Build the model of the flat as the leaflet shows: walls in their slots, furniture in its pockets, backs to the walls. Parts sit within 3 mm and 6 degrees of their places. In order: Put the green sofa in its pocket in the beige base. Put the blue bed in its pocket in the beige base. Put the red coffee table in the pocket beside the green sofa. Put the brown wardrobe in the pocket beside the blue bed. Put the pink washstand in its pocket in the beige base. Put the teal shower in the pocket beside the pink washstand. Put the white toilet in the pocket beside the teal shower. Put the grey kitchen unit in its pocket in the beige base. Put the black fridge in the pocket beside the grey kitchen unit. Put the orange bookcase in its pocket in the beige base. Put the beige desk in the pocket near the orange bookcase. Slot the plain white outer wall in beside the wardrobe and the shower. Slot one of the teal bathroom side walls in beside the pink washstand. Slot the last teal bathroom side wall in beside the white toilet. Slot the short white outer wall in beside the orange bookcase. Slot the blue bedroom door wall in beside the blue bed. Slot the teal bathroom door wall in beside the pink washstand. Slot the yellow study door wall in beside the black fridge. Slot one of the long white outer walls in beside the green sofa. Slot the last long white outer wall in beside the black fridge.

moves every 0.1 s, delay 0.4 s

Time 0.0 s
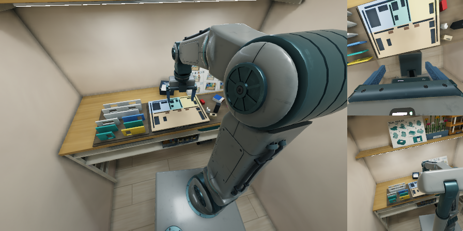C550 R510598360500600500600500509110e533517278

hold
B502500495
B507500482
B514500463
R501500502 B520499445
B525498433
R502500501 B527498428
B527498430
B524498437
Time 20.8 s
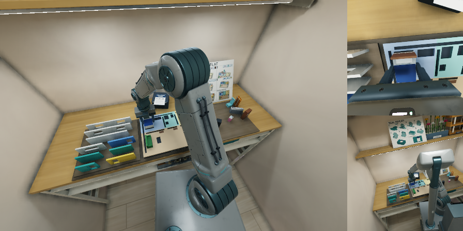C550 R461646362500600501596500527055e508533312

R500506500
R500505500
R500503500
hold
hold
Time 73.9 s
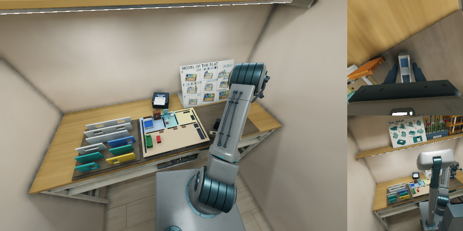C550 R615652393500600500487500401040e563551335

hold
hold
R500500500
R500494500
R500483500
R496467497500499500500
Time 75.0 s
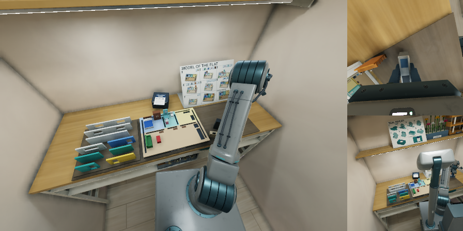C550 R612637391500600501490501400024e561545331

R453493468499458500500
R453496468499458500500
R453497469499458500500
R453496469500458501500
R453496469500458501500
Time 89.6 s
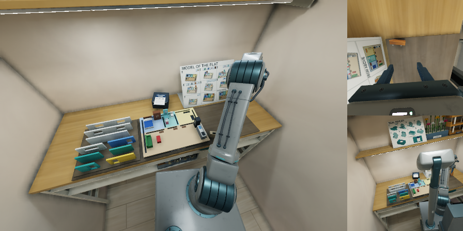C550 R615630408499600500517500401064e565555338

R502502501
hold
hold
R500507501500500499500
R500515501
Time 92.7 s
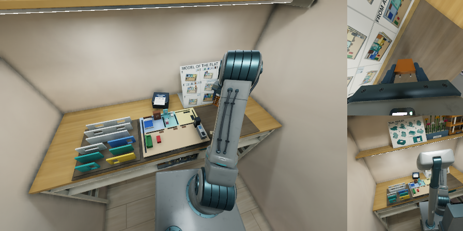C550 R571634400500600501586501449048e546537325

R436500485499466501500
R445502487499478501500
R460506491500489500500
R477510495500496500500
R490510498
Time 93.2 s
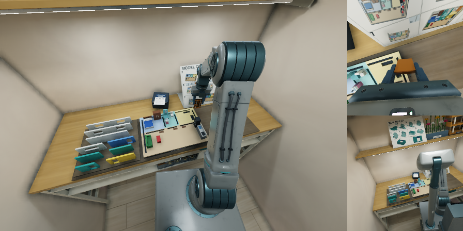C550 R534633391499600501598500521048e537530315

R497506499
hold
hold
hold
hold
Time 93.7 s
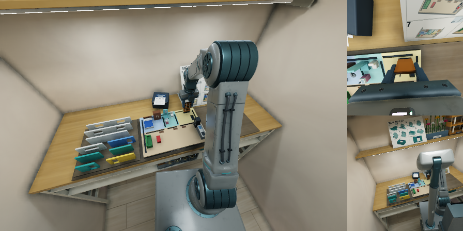C550 R525637389499600501596501527048e534530315

hold
R501502499501500500500
R501505499
R501506499
R500506500
R500506500
R500506500
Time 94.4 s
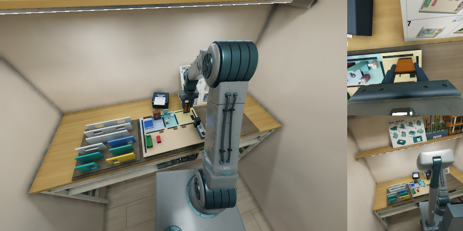C550 R525638388499600502596500527048e534530315

R500506500
R500506500
R500504499
hold
hold
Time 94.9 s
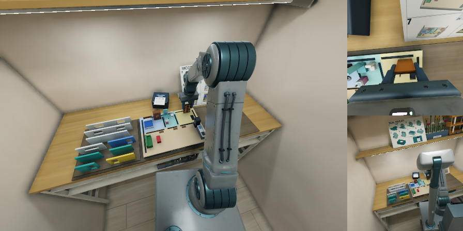C550 R525641388499600502596500527048e534531317

R500501499500499500512
hold
hold
R500500501
R500495501
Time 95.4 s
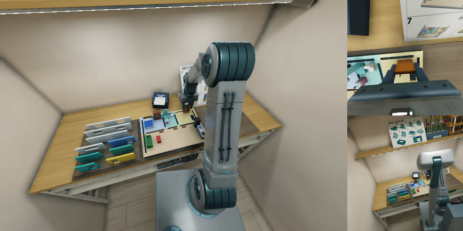C550 R525642388499600502596500527060e534531317

R500485500
R501471498
R504457495
R512454486499503500500
R525466470499507500500
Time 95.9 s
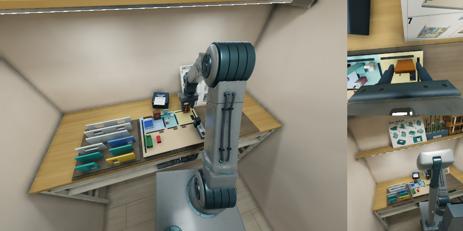C550 R525640388499600502596500527060e534530316

R536485456499511500500
R542500450500513500500
R542509450500515500500
R541513450499515500500
R540516451499515500500
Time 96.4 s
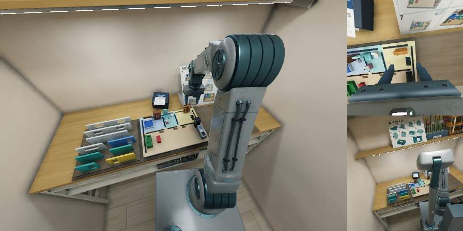C550 R534623378499600502598500519060e537522299

R538520453499514500500
R533524459499512500500
R525526469499508500500
R516525480
R509521489
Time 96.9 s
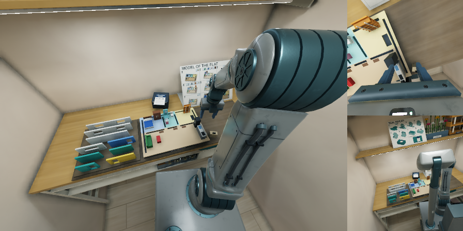C550 R556631351499600502600501492060e540518284

R503513496
R501506499
hold
hold
hold
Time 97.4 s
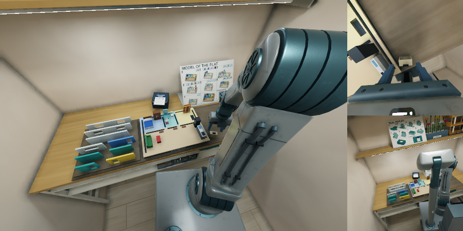C550 R562641343499600501599501487060e542518286

R500510501
R500520501
R500523500
R500518500
R500510499
hold
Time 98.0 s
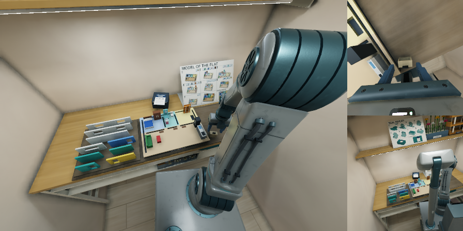C550 R562645344499600501599501487060e543519290

R500500500
hold
hold
R500500500500500500475
hold
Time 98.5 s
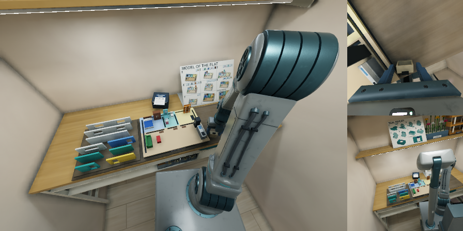C550 R562650343499600501599501487060e544521294

hold
hold
R500494500
R500482500
R498468502500499500500
R495457506500497500500
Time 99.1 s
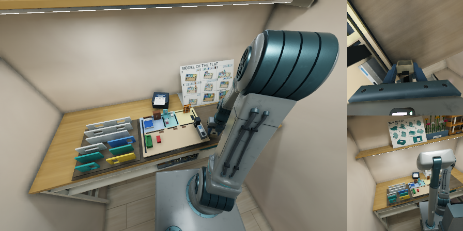C550 R562650343499600501599501487043e544521294

R491457511500488500500
R488465516500474500500
R485476519499462500500
R484483520500458500500
R483487521500457500500
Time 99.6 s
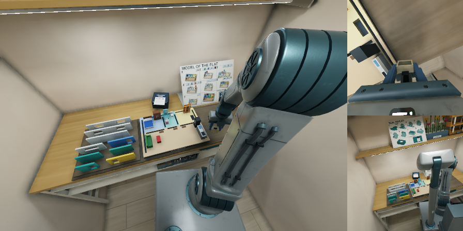C550 R561634346499600501600501493043e541518282

R482488521500457500500
R481490522500457500500
R481492522500457500500
R482494523501457500500
R481495523501457500500
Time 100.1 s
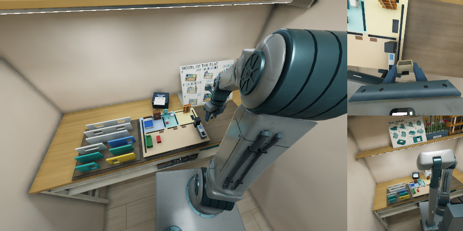C550 R552625355500600500580500560043e540518283

R481497523500457500500
R480499523500457500500
R480509524500462501500
R481523524501471501500
R485536519501482500500
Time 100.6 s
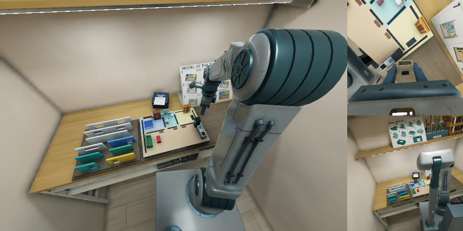C550 R541621368500600500510500600043e539519290

R492543510
R497538502
R501528499
R501515499500500500500
R500506499
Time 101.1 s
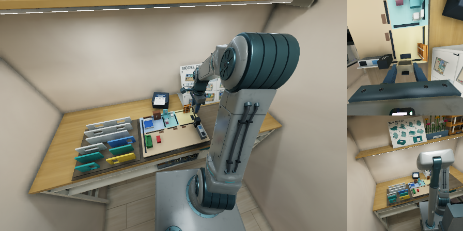C550 R534636376499600500473500596043e539524305

R500501500
R500500500
hold
hold
R500501500
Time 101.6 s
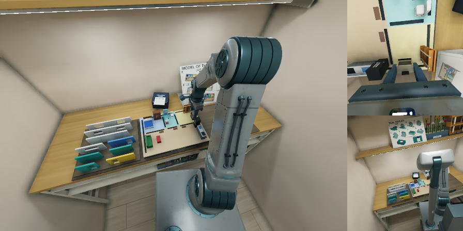C550 R534642376499600500473499596043e540526309

R500503500
R500504499
R500505499
R500506500
R500506501
R500506500
R500506500
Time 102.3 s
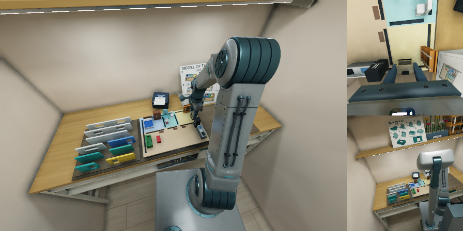C550 R534643376499600500474499596043e540527310

R500507500
hold
hold
R500500500
hold
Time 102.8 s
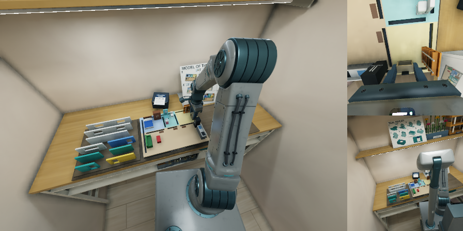C550 R534646376499600500474499596043e540528312

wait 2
R500500500500500500510
R500500500500500500507
R500498500
R498490499
R493481498
R476477492
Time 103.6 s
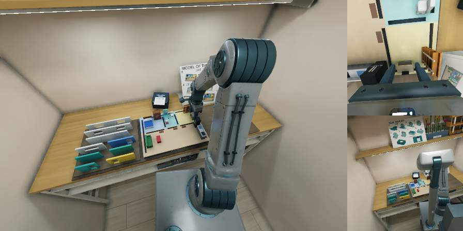C550 R534646376499600500474499596050e540528312

R457479487
R442485482
R437491480
R436496479
R435498480
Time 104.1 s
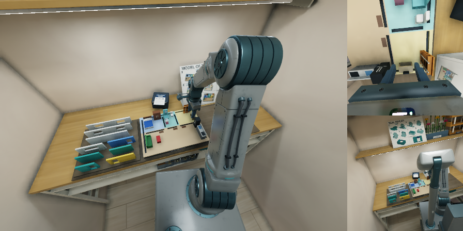C550 R525638373499600501474499596050e536525305

R435498480
R435498480
R436498479
R436498479
R436498480
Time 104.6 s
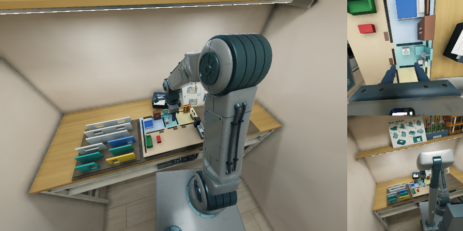C550 R493636363500600500474500596050e527523301

R435498480
R435499480
R435498479
R435498479
R435498479
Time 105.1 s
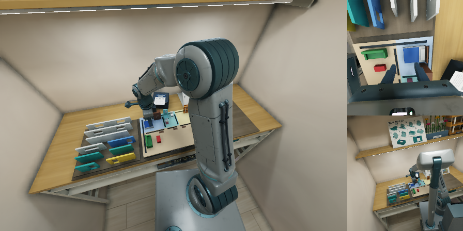C550 R460634352500600500474500596050e515526303

R436499480
R436499480
R437499480
R439500480
R447503483
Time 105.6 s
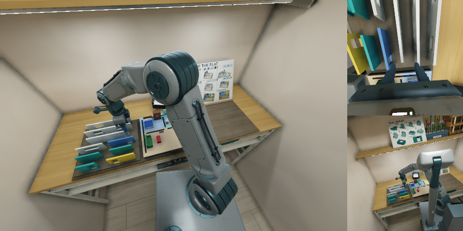C550 R428634341500600500474500596050e498534306

R457505486
R472508491
R484508495
R493505499
R498502500
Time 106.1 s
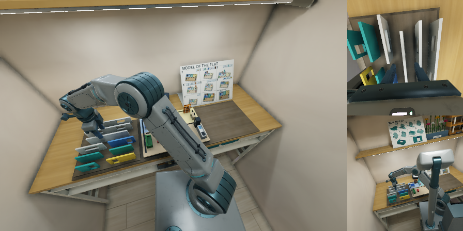C550 R400634332500600500474500596050e479547306

hold
hold
hold
R500509500500500500474
R500518499
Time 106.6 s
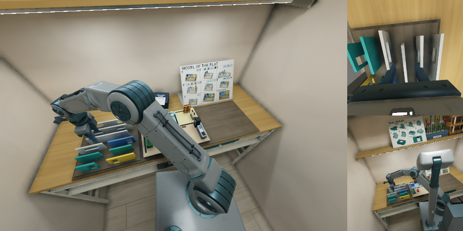C550 R395637331499600500474500596050e475551306

R501522499
R501517499
R501509500
hold
R500500500
hold
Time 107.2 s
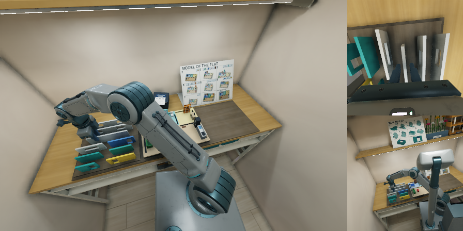C550 R395643330499600500474500596024e474553307

hold
R500500500500500501483
hold
hold
hold
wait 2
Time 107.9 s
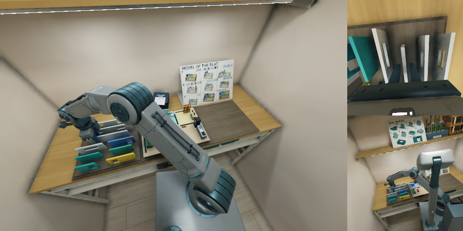C550 R395645330498600500474500596007e474553307

R500493500
R500485500
R501471501
R505461503
R519453512
R534453522
R548461531e536472500
R553471535500500499500e537475500
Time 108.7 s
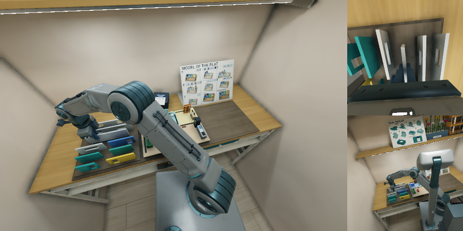C550 R395637330498600500474500596008e477549306

R557479537e537478502
R558481538e536481502
R559482538
R558483537
R558484538
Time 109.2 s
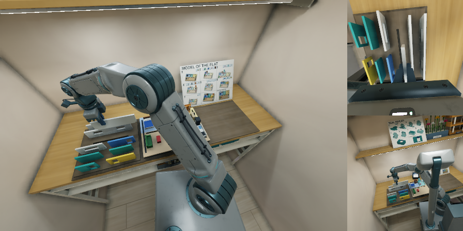C550 R415618344498600500473500596008e494536306

R558487538
R557496537
R553511534
R537535524
R518553512
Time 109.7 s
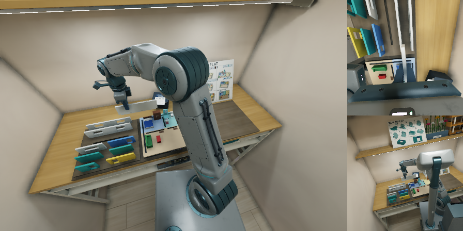C550 R447609365499600500473500596008e511529307

R505557503
R501549500
R500535500
R500522500
R500510500
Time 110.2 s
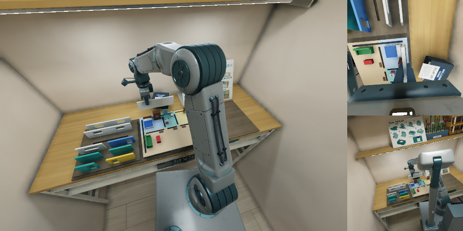C550 R463624375499600500473500596008e515532313

hold
hold
hold
hold
R500501500
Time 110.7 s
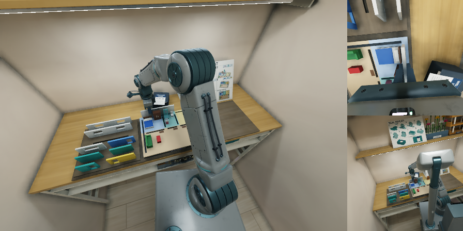C550 R463637375499600500474499596008e513535317

R499503499499500502500
R499504499498500502500
R500505500
R500505500
R501503500
R502502500
R501502500
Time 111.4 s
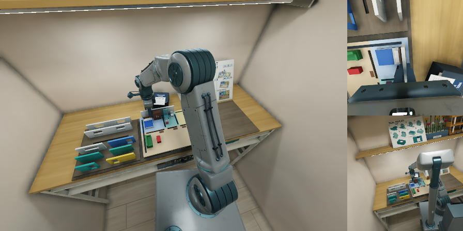C550 R463638375497600498474501596008e513535318

R500503500500500499500
R500503500
R500503500501500498500
R500504499
R500504499
